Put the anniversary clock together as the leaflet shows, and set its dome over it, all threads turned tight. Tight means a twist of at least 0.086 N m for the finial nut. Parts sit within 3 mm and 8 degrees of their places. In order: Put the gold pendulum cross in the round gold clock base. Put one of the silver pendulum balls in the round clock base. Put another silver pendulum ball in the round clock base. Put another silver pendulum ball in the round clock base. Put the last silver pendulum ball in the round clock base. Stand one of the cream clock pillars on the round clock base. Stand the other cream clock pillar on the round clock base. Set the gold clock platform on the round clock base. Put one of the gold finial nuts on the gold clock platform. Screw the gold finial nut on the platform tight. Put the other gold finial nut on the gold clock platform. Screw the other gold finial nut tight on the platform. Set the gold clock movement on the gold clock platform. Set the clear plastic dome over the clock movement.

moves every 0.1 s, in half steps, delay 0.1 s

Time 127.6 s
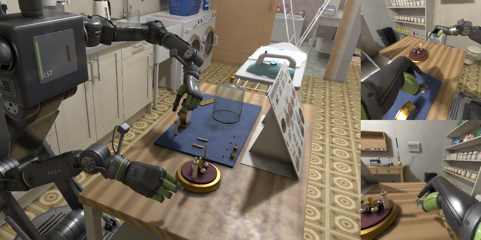C529 R507631398573565523560455434000t515537624i516557626m506544575r490540566l479539559e385638408 L505622489453583470453505588012t515473624i515434625m506457574r490460566l478461559e475573586

L498522501e504502495
L497506499e502496499
Le502496499
hold
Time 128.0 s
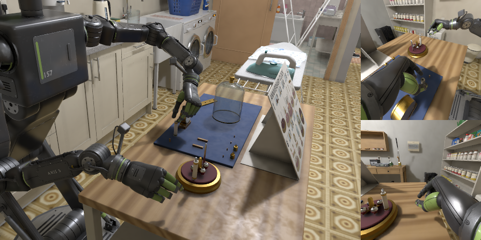C529 R507631398573565523560455434000t515537624i516557626m506544575r490540566l479539559e385638408 L505629491453584471454505589012t515473624i515434625m506457574r490460566l478461559e475574586

hold
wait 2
L498496497
hold
hold
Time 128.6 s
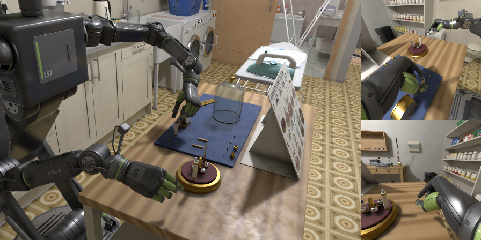C529 R507632398573565523560455434000t515537624i516557626m506544575r490540566l479539559e385638408 L505629491453584471454505589012t515473624i515434625m506457574r490460566l478461559e475574586

hold
L500510496
L502522492
L500526493
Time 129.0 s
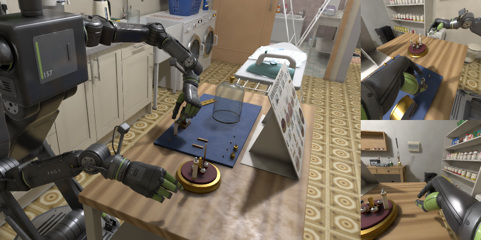C529 R507631398573565523560455434000t515537624i516557626m506544575r490540566l479539559e385638408 L505630490453584471454505589012t515473624i515434625m506457574r490460566l478461559e475574585

L498524497
L497514499
hold
hold
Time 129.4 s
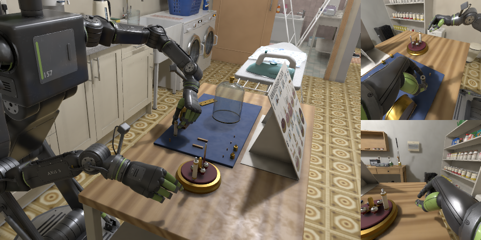C529 R507631398573565523560455434000t515537624i516557626m506544575r490540566l479539559e385638408 L506635489453584471454505589012t515473624i515434625m506457574r490460566l478461559e476576584

hold
Lt500495500i500505500
hold
Lt500495500i500505500
Lt500496500i501505500
Lt500496500i501505500
